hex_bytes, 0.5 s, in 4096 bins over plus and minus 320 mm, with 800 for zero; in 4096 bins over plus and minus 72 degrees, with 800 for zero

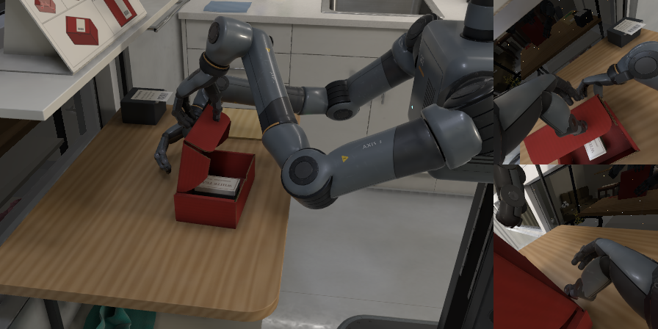R -163 653 1103, 15 65 -75, -98 1 -19, 43, tips 17 17 123, 26 77 125, 6 77 124, -15 77 121. L -98 509 1080, 18 98 9, 97 -16 -20, 44, tips 16 -16 124, 26 -76 125, 6 -77 125, -15 -77 121. Base. Camera 1487, 0 51 86, 100 -1 0

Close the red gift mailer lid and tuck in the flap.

8008017FE8008008008778087FA7FF8008008008008008008008008007EE8AB8A49997F382C8E28087FF800800800800800800800800800800800800800
